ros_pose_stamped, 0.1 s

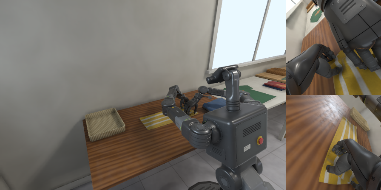R 488 -124 16, 0 4 -100, 3 100 4, 53, tips 15 14 124, 21 81 125, 4 82 125, -13 82 122, -28 85 109. L 608 -144 16, 0 -2 -100, 3 100 -2, 35, tips 16 -24 124, 21 -72 125, 4 -76 125, -12 -72 122, -28 -74 109. Base. Camera -310 699 701, 83 -38 -41, -44 -90 -5
right_pose: {position: {x: 0.4877, y: -0.1238, z: 0.0162}, orientation: {x: -0.015, y: -1.000, z: -0.021, w: 0.001}}
right_gripper: {position: 0.0526}
right_thumb: {thumb_x: 0.0152, thumb_y: 0.0138, thumb_z: 0.1239}
right_index: {index_x: 0.0208, index_y: 0.0813, index_z: 0.1249}
right_middle: {middle_x: 0.0043, middle_y: 0.0816, middle_z: 0.1250}
right_ring: {ring_x: -0.0128, ring_y: 0.0820, ring_z: 0.1220}
right_little: {little_x: -0.0277, little_y: 0.0845, little_z: 0.1090}
left_pose: {position: {x: 0.6075, y: -0.1439, z: 0.0158}, orientation: {x: -0.014, y: -1.000, z: 0.008, w: 0.000}}
left_gripper: {position: 0.0352}
left_thumb: {thumb_x: 0.0158, thumb_y: -0.0236, thumb_z: 0.1240}
left_index: {index_x: 0.0207, index_y: -0.0718, index_z: 0.1251}
left_middle: {middle_x: 0.0042, middle_y: -0.0756, middle_z: 0.1253}
left_ring: {ring_x: -0.0124, ring_y: -0.0719, ring_z: 0.1216}
left_little: {little_x: -0.0277, little_y: -0.0738, little_z: 0.1094}
base: {forward: 0.0000, left: 0.0000, turn_left: 0.000}

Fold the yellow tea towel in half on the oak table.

right_pose: {position: {x: 0.4881, y: -0.1255, z: 0.0148}, orientation: {x: -0.016, y: -1.000, z: -0.022, w: 0.001}}
right_gripper: {position: 0.0603}
right_thumb: {thumb_x: 0.0145, thumb_y: 0.0074, thumb_z: 0.1238}
right_index: {index_x: 0.0207, index_y: 0.0817, index_z: 0.1249}
right_middle: {middle_x: 0.0043, middle_y: 0.0815, middle_z: 0.1252}
right_ring: {ring_x: -0.0127, ring_y: 0.0822, ring_z: 0.1220}
right_little: {little_x: -0.0276, little_y: 0.0852, little_z: 0.1090}
left_pose: {position: {x: 0.6073, y: -0.1457, z: 0.0153}, orientation: {x: -0.014, y: -1.000, z: 0.008, w: 0.000}}
left_gripper: {position: 0.0326}
left_thumb: {thumb_x: 0.0149, thumb_y: -0.0237, thumb_z: 0.1239}
left_index: {index_x: 0.0207, index_y: -0.0704, index_z: 0.1251}
left_middle: {middle_x: 0.0043, middle_y: -0.0725, middle_z: 0.1253}
left_ring: {ring_x: -0.0124, ring_y: -0.0674, ring_z: 0.1216}
left_little: {little_x: -0.0277, little_y: -0.0693, little_z: 0.1094}
base: {forward: 0.0000, left: 0.0001, turn_left: 0.000}
